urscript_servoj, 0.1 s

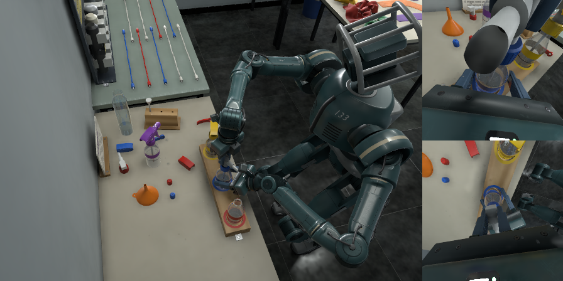R joints 105 2 -94 64 -76 94 -55, 508 32 185, 1 -2 -100, -89 -46 0, 20. L joints 67 46 -85 116 -149 34 -134, 508 31 75, 61 -64 -48, -72 -69 0, 66. Torso joints 275. Base. Camera 773 631 1087, -21 -59 -78, -96 28 4
servoj([1.8337, 0.0361, -1.6376, 1.1244, -1.3255, 1.6443, -0.9668]) # right
rq_move(209) # right
servoj([1.1608, 0.8005, -1.4815, 2.0242, -2.6045, 0.5872, -2.3341]) # left
rq_move(102) # left
set_torso([0.275])
set_base([0.000, 0.000, 0.0000])

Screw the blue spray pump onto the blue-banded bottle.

servoj([1.8282, 0.0405, -1.6378, 1.1330, -1.3282, 1.6310, -0.9593]) # right
rq_move(255) # right
servoj([1.1611, 0.8007, -1.4820, 2.0231, -2.6030, 0.5859, -2.3347]) # left
set_base([0.000, 0.000, 0.0001])
